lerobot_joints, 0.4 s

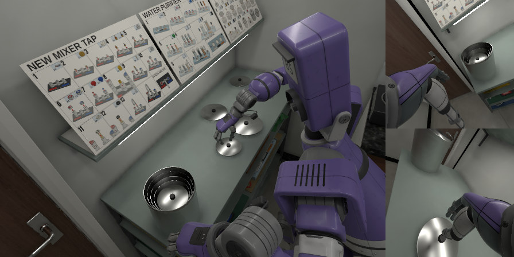R joints 119 71 -96 131 -111 50 -154, 443 -167 72, 0 0 -100, 77 64 0, 30, tips 15 24 125, 24 69 125, 6 69 125, -10 40 66. L joints 6 75 84 126 97 -111 23, 304 408 301, 0 0 -100, -100 0 0, 96, tips 15 12 123, 21 -106 124, 4 -106 125, -13 -107 122. Torso joints 362. Base. Camera 180 579 847, 38 -65 -65, -90 -41 -11
{"right_j1.pos": 119.5, "right_j2.pos": 71.5, "right_j3.pos": -96.2, "right_j4.pos": 131.1, "right_j5.pos": -111.0, "right_j6.pos": 50.0, "right_j7.pos": -153.8, "right_grip.pos": 31, "right_thumb_x.pos": 14.9, "right_thumb_y.pos": 24.3, "right_thumb_z.pos": 124.7, "right_index_x.pos": 23.6, "right_index_y.pos": 69.3, "right_index_z.pos": 125.2, "right_middle_x.pos": 6.3, "right_middle_y.pos": 69.4, "right_middle_z.pos": 125.4, "right_ring_x.pos": -10.1, "right_ring_y.pos": 40.4, "right_ring_z.pos": 65.7, "left_j1.pos": 5.8, "left_j2.pos": 75.0, "left_j3.pos": 84.2, "left_j4.pos": 126.3, "left_j5.pos": 97.1, "left_j6.pos": -110.9, "left_j7.pos": 23.0, "left_grip.pos": 100, "left_thumb_x.pos": 15.0, "left_thumb_y.pos": 12.0, "left_thumb_z.pos": 123.1, "left_index_x.pos": 21.1, "left_index_y.pos": -105.7, "left_index_z.pos": 124.2, "left_middle_x.pos": 4.0, "left_middle_y.pos": -106.2, "left_middle_z.pos": 125.3, "left_ring_x.pos": -12.6, "left_ring_y.pos": -106.9, "left_ring_z.pos": 121.5, "t1.pos": 362.5, "forward.pos": 0.0, "left.pos": 0.0, "turn_left.pos": 0.0}

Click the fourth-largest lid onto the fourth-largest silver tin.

{"right_j1.pos": 116.1, "right_j2.pos": 75.5, "right_j3.pos": -97.8, "right_j4.pos": 130.0, "right_j5.pos": -111.9, "right_j6.pos": 45.9, "right_j7.pos": -158.6, "right_grip.pos": 31, "right_thumb_x.pos": 15.1, "right_thumb_y.pos": 24.2, "right_thumb_z.pos": 124.6, "right_index_x.pos": 23.6, "right_index_y.pos": 69.3, "right_index_z.pos": 125.2, "right_middle_x.pos": 6.2, "right_middle_y.pos": 69.2, "right_middle_z.pos": 125.4, "right_ring_x.pos": -10.4, "right_ring_y.pos": 40.5, "right_ring_z.pos": 64.9, "left_j1.pos": 5.8, "left_j2.pos": 75.0, "left_j3.pos": 84.3, "left_j4.pos": 126.3, "left_j5.pos": 97.1, "left_j6.pos": -111.0, "left_j7.pos": 23.0, "left_grip.pos": 100, "left_thumb_x.pos": 15.0, "left_thumb_y.pos": 12.0, "left_thumb_z.pos": 123.1, "left_index_x.pos": 21.1, "left_index_y.pos": -105.7, "left_index_z.pos": 124.2, "left_middle_x.pos": 3.9, "left_middle_y.pos": -106.2, "left_middle_z.pos": 125.3, "left_ring_x.pos": -12.6, "left_ring_y.pos": -106.9, "left_ring_z.pos": 121.5, "t1.pos": 362.4, "forward.pos": 0.1, "left.pos": -0.3, "turn_left.pos": 0.0}
